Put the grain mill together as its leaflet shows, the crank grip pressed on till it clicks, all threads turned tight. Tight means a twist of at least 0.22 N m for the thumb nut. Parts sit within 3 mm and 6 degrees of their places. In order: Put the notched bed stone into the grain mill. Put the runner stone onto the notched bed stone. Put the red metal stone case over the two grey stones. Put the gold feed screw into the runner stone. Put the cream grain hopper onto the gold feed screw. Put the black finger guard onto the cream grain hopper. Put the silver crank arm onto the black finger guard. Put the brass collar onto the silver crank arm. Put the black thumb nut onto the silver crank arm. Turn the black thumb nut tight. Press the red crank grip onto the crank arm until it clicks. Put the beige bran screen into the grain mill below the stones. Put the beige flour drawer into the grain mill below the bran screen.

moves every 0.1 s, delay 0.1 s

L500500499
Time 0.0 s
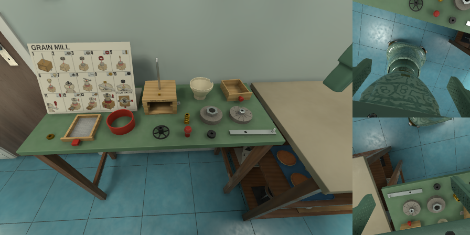C547 R563525289500600501400500493110e623504267 L488502309501600500600499507110e434476271

R500497499 L500497499
R500492498e500490495 L500491498e501492496
R500485497e500481491 L500484497501500500500e502484493
R500478497501500500500e499475490 L500478497e503479492
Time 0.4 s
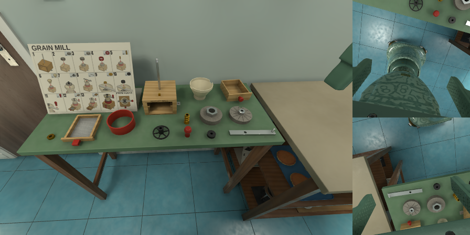C547 R563524290500600500400500493110e623505266 L488501309501600500600499507110e435476270

R500474497e498472489 L500473496501499499500e504479494
R500472500e497469489 L500468494502499499500e503476490
R500476500e498472490 L500470492502500500500e501475489
R499477499e498472490 L500469490502500500500e501473487
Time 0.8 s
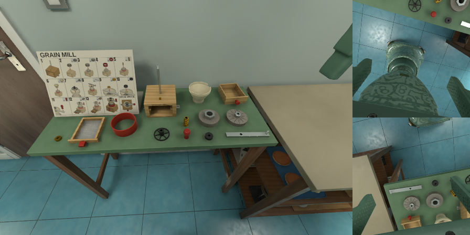C547 R563523293500600501400500493110e622502266 L488499312501600502600498508110e436476271

R500478499e499472490 L501471489502500500500e500474489
R500477500e498471490 L501470490502500501500e501474488
R500477500e498471490 L500472491502500501500e501474489
R500476500e497469489 L500470490502500500500e500474488
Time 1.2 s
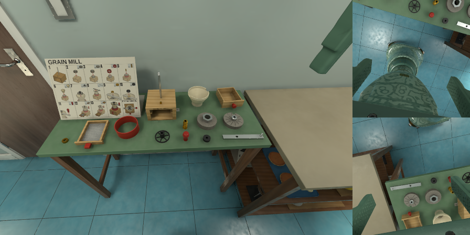C547 R562523297500600501400500493110e621500266 L488496311501600506600499508110e436475270

R500477500e497469489 L500471491502501500500e500475489
R499478500e497469489 L501471491502501500500e500474490
R499479500e496468488 L501473492502500500500e501476492
R500482501500500500500e496469488 L500476493e500479495
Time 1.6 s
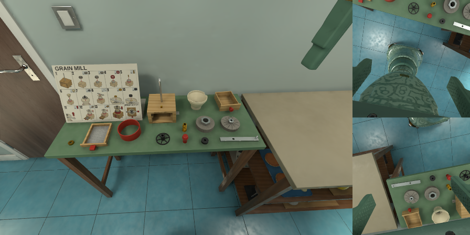C547 R562524301500600501400500493110e619497265 L488494311501600509600498507110e436474269

R500488501e498475490 L500485495e497484498
Re499485494 L500493498e498491500
hold
hold
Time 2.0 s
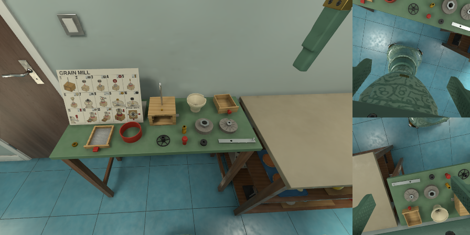C547 R562526303500600501400500493110e618493263 L488495312501600509600498508110e435473270

R500499500500500500500
hold
hold
B502500500
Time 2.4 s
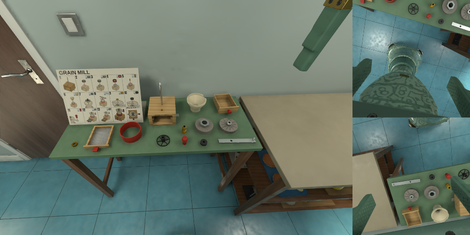C547 R562525303500600501400500493110e618492263 L488495311501600509600498508110e435473269

R500499500 B505501500
B509502499
B513503499
B517504499
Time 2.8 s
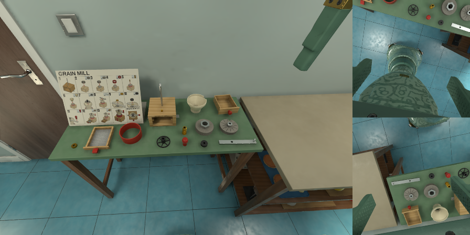C547 R562525303500600501400500493110e618492262 L488495311501600509600498508110e435473269

B520505499
B522506499
B525506499
B528506499
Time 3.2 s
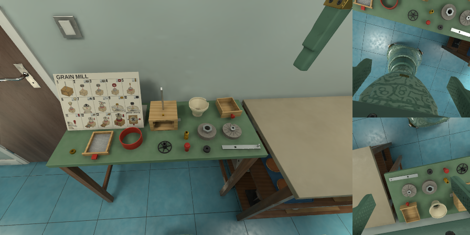C547 R562525303500600501400500493110e618492261 L488495311501600509600498508110e435473268

B529507499
B530508498
B531507498
B532507498
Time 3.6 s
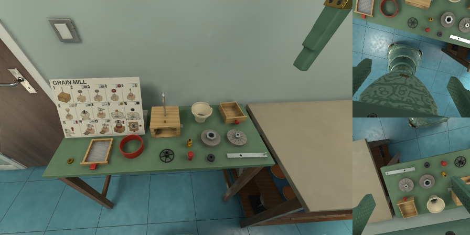C547 R562525303500600501400500493110e618492261 L488495311501600509600498508110e435473268

B532508498
B531508499
B529507499
B528506499
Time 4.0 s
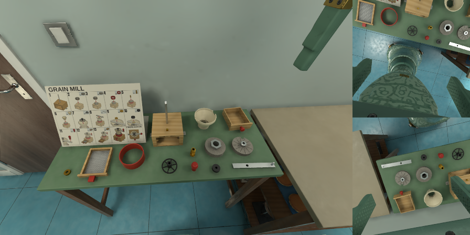C547 R562525303500600501400500493110e618492261 L488495311501600509600498508110e436473268

B525506498
B523505499
B520505499
B517504499
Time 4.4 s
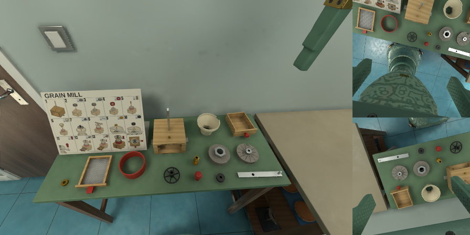C547 R562525303500600501400500493110e618492261 L488495311501600509600498508110e435473268

B513503499
B509502500
B505501500
hold
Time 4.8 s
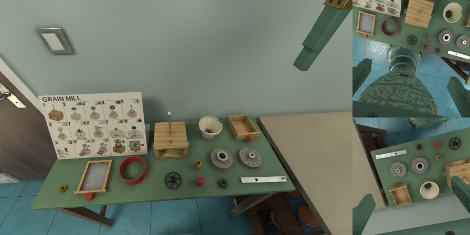C547 R562525303500600501400500493110e618492262 L488495311501600509600498508110e435473269

hold
R503510501498504500460e504508506 L491510499
R506523504496508500460e508518512 L481523499
R508538509494513500468e512530518 L470538501
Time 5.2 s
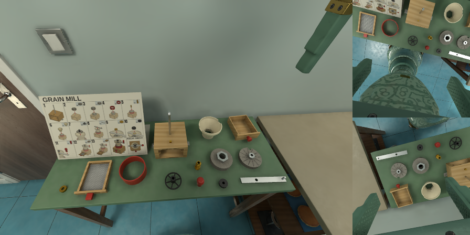C547 R563528304500600499400500497080e618494264 L486498311501600510600498508110e433473271

R510546511493517500500 L463546501
R512551511492519501500 L460551499
R513553510491519502500 L459552498
R512553510491519502500 L459552498499500501500
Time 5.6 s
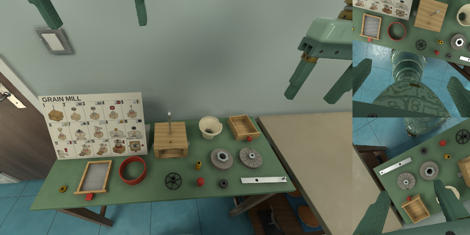C547 R568548308497599488402499522064e624506269 L471518311501600510600498508110e412483274

R511552511492519502500 L459552499
R511552512493519503500 L459553499
R511553512493519504500 L459552499
R511553512493520505500 L459552498500500501500
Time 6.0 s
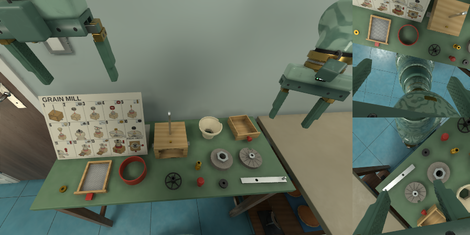C547 R572571314488597478412500547064e627518272 L454540311501600509600499508110e393496273

R511552512493520505500 L459552499
R511552513494519505500 L459553499
R511552514494519506500e501517503 L459552499
R511552514495519507500 L460551499
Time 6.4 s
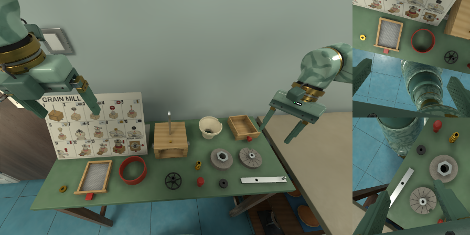C547 R577593319474593473429501570064e629528274 L436563311500600509600499508110e378511267

R510551514496520507500 L463547499
R511552515496520507500 L471538499
R511552516496519507500 L480525499
R510551516497519508500 L490513499
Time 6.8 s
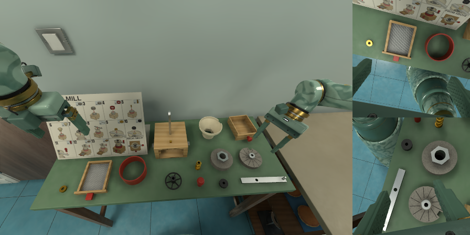C547 R582615325457587475451501587064e628537276 L423581310500600509600499508110e370523258

R510547515498518507500 L497504500
R508536512499514506500
R505525509500510504500
R502512505501505502500
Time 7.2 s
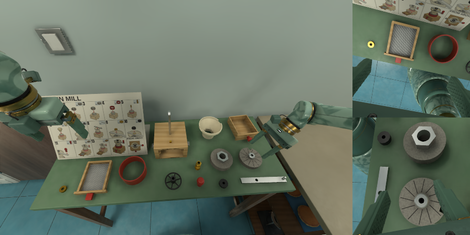C547 R585633331444581482471502596064e625547280 L421583310500600509600500508110e368525256

R500503503
hold
hold
hold
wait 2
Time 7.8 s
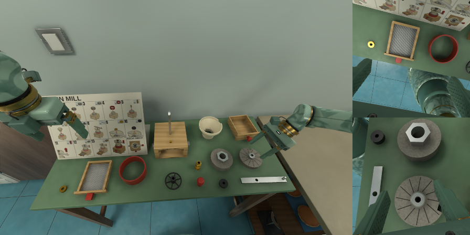C547 R586635332443581485474500597064e624550281 L421583310499600509600500508110e368525256

R500498500
hold
hold
hold
R501511501500501500500
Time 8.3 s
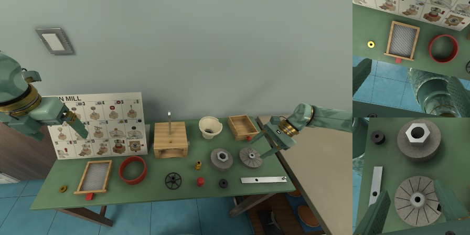C547 R586635332443581485474500597064e624549281 L421583310499600509600500508110e368525256

R502522502
R502529502
R501529502
R500525500
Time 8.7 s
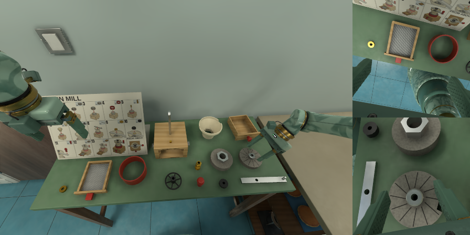C547 R586644333443581485475500597064e621554283 L421583310499600509600500508110e368525256

R500517499
R500508499
hold
hold
